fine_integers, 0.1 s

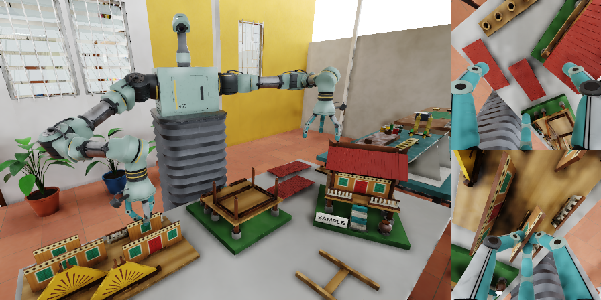R 432 -282 88, 0 0 -100, -98 -22 0, 3, tips 0 -11 147, 6 6 144, -6 6 145. L 405 498 262, 0 0 -100, 98 21 0, 134, tips 0 75 147, 65 -38 147, -65 -37 147. Base. Camera 1090 -295 530, -86 40 -33, 43 90 -2
43240,-28199,8765,-24463,19630,6,252,0,-1063,14651,634,610,14443,-575,607,14512,40544,49816,26237,-19771,-24388,-57,13387,0,7471,14681,6516,-3751,14658,-6490,-3741,14685,0,0,0

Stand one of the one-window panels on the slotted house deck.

43213,-27894,12856,-24557,19529,13,0,0,341,13888,-566,-290,13643,625,-393,13612,40526,49832,26241,-19770,-24391,-61,13418,0,7497,14674,6456,-3778,14652,-6462,-3692,14668,0,1,1
